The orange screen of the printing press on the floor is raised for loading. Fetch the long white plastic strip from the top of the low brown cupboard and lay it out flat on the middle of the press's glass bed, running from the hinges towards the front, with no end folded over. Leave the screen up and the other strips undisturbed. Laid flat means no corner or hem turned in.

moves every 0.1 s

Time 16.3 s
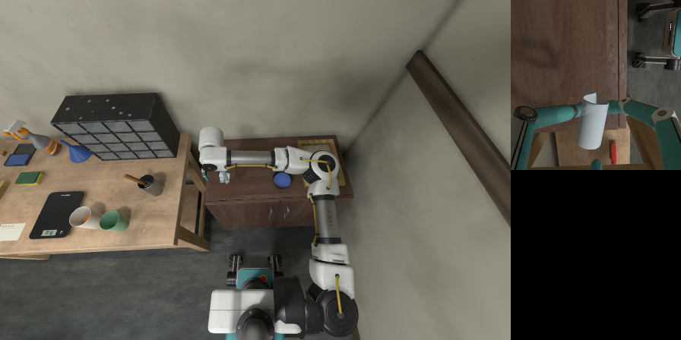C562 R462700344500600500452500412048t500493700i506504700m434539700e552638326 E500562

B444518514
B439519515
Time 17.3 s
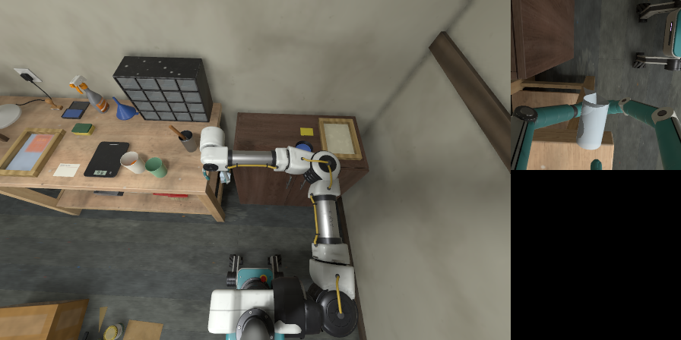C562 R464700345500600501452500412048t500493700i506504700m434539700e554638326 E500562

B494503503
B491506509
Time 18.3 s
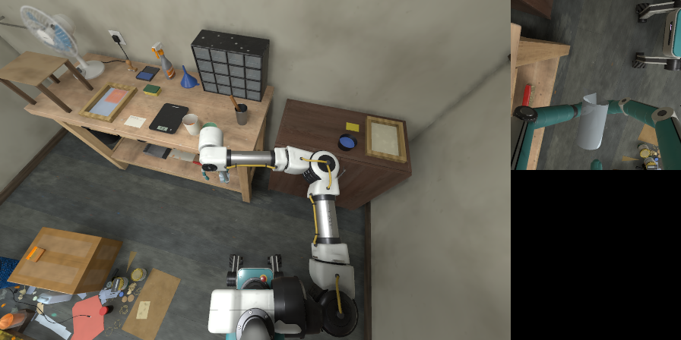C562 R463700344500600500452500412048t500493700i506504700m434539700e556638327 E500562

B447530546
B452527542
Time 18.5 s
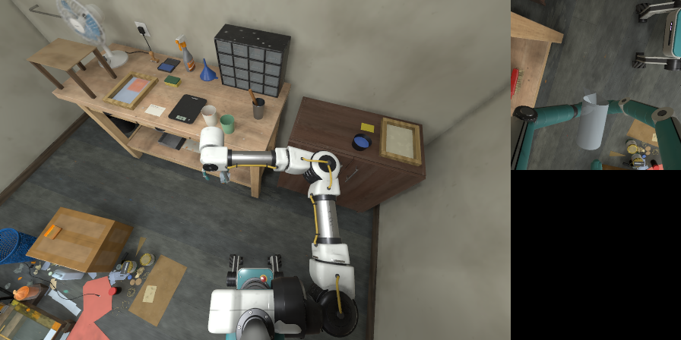C562 R464700344500600500452500412048t500493700i506504700m434539700e557638326 E500562

B459524536
B468519529
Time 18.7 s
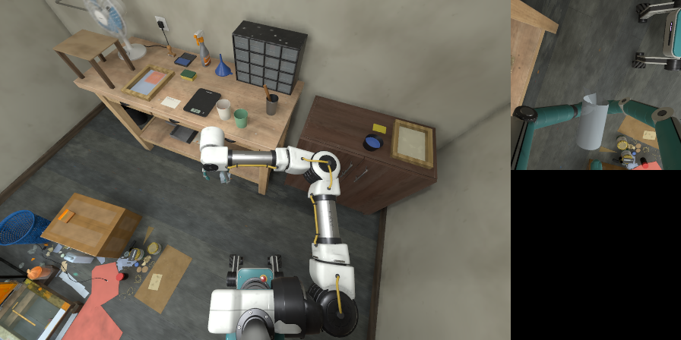C562 R464700345500600500452500412048t500493700i506504700m434539700e557638326 E500562

B477514521
B488508511
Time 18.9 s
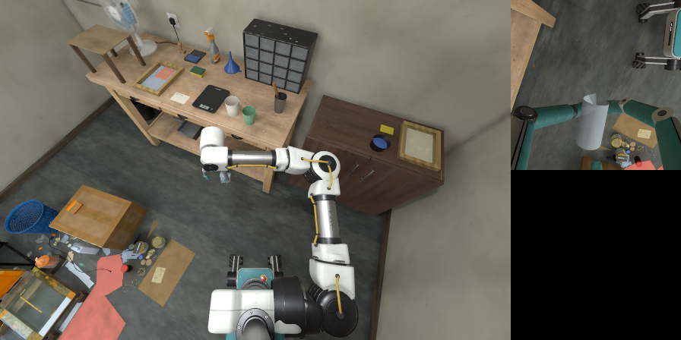C562 R465700345500600500452501412048t500493700i506504700m434539700e556638326 E500562

B495505505
B494508507
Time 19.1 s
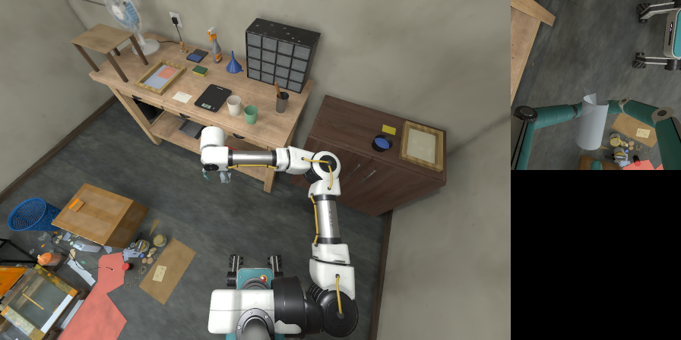C562 R464700345500600500452500412048t500493700i506504700m434539700e554638324 E500562

B488517514
B481527522
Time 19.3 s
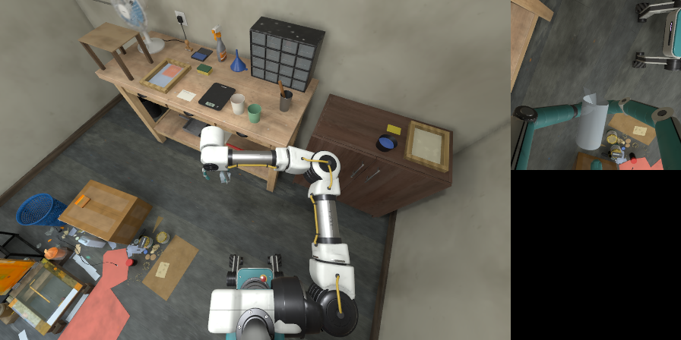C562 R462700344499600500452499412048t500493700i506504700m434539700e552638325 E500562

B475536530
B469543536
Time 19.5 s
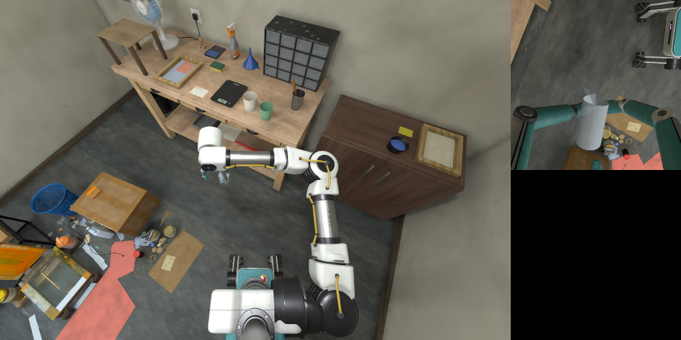C562 R460700344499600500452500412048t500493700i506504700m434539700e552638325 E500562

B464547541
B461550544
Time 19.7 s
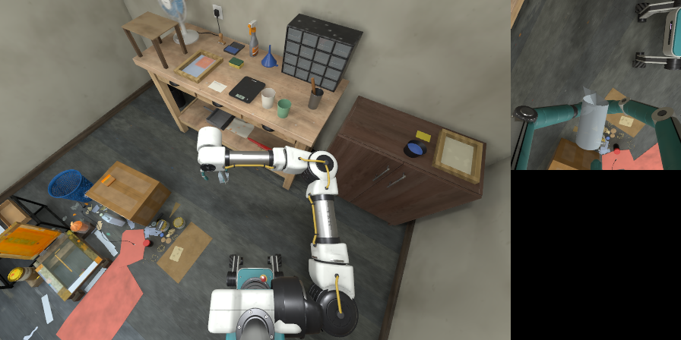C562 R461700344500600500452500412048t500493700i506504700m434539700e554638325 E500562

B459551546
B459552547
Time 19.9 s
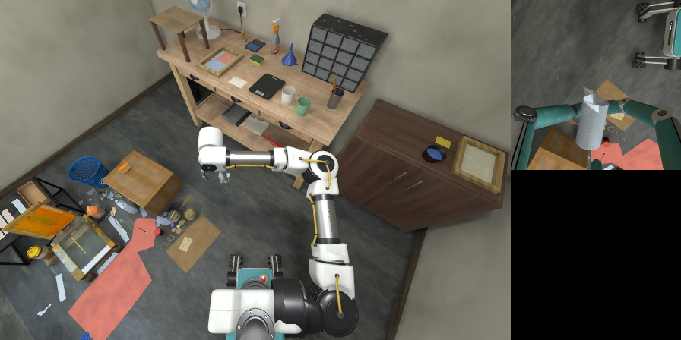C562 R462700344500600500452500412048t500493700i506504700m434539700e556638325 E500562

B460551546
B462549543
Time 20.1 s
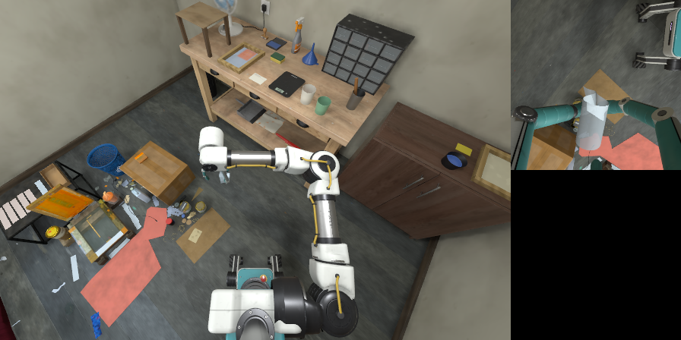C562 R463700344500600500452500412048t500493700i506504700m434539700e557638326 E500562

B465544539
B470539534
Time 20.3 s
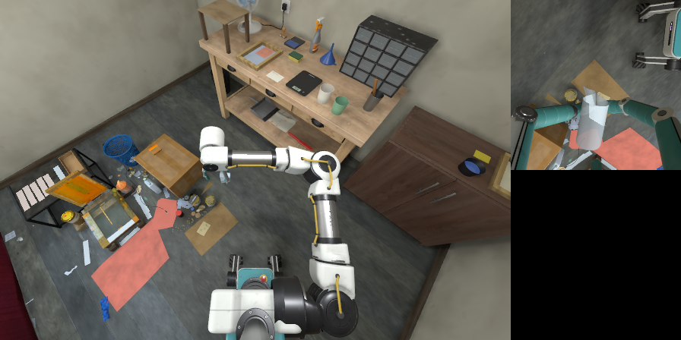C562 R464700345500600500452500412048t500493700i506504700m434539700e558638326 E500562

B476532528
B483524521
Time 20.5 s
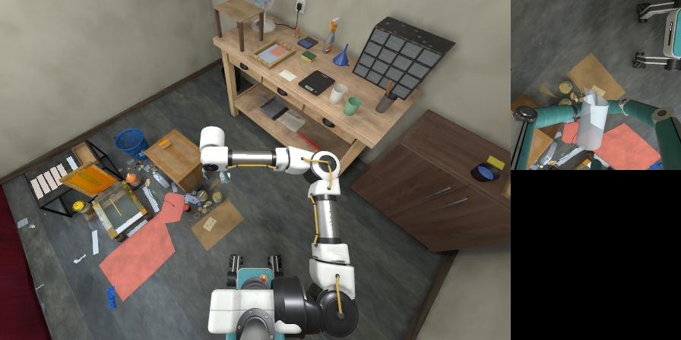C562 R465700345500600500452501412048t500493700i506504700m434539700e558638325 E500562

B490514513
B496506506
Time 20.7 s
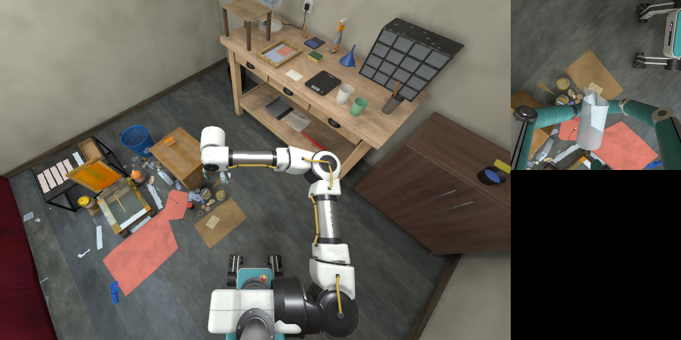C562 R466700345500600500452501412048t500493700i506504700m434539700e557638325 E500562

B499507506
B499517513
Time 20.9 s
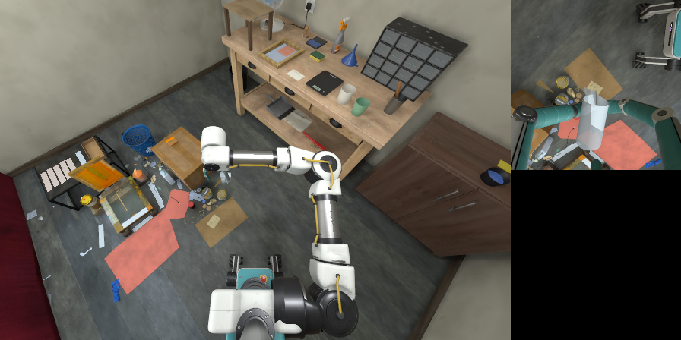C562 R464700345499600500452500412048t500493700i506504700m434539700e554638324 E500562

B498531522
B498543530
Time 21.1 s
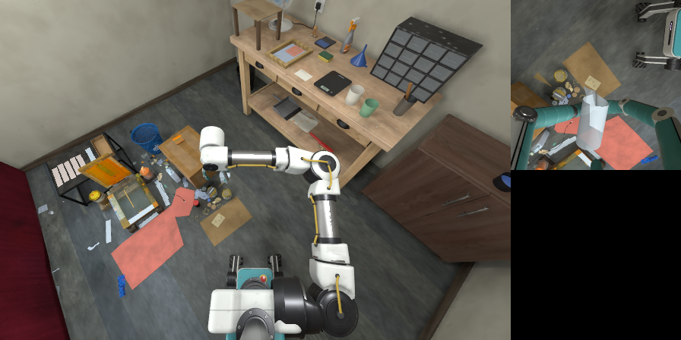C562 R460700344499600500452499412048t500493700i506504700m434539700e551638324 E500562

B497552537
B495558543
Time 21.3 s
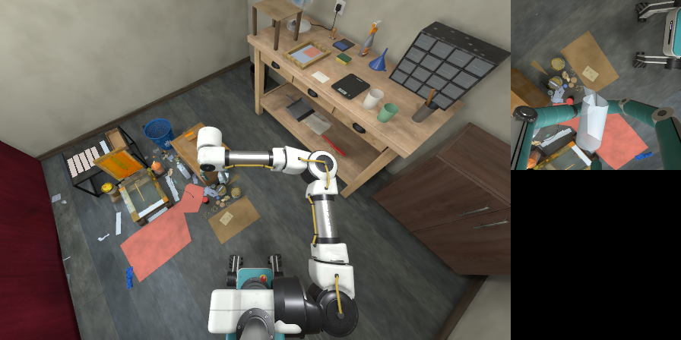C562 R460700344500600500452500412048t500493700i506504700m434539700e552638323 E500562

B494562547
B494564550
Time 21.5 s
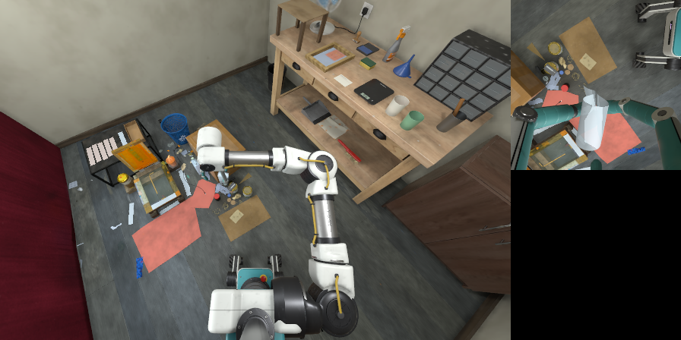C562 R461700344500600500452500412048t500493700i506504700m434539700e554638324 E500562

B494564550
R502499499500500500500 B494563548
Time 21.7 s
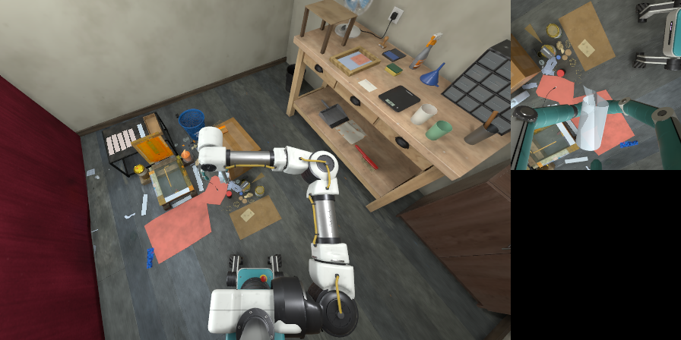C562 R462700344500600500452500412048t500493700i506504700m434539700e556638323 E500562

B495559545
B496553541
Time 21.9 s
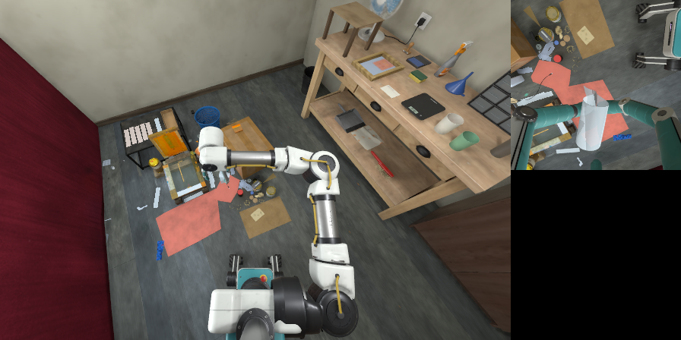C562 R464700344500600500452500412048t500493700i506504700m434539700e558638324 E500562

B496545535
B497535527
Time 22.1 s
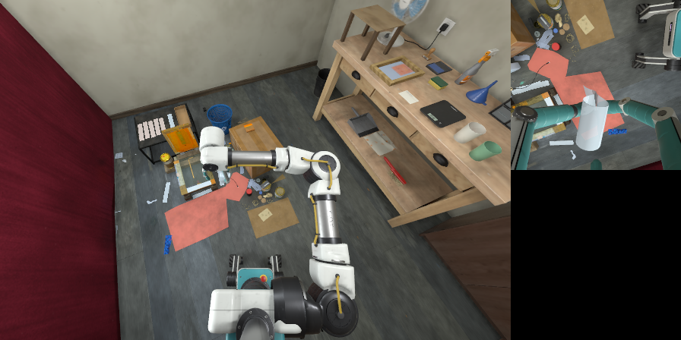C562 R465700344501600500452500412048t500493700i506504700m434539700e558638324 E500562

B498523518
B500511509
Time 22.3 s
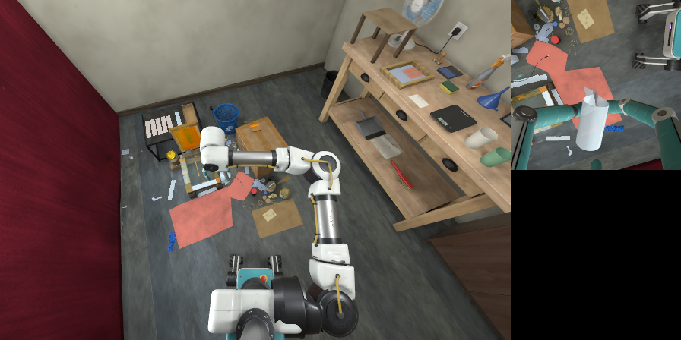C562 R466700344501600500452501412048t500493700i506504700m434539700e558638324 E500562

B503506506
B511509510
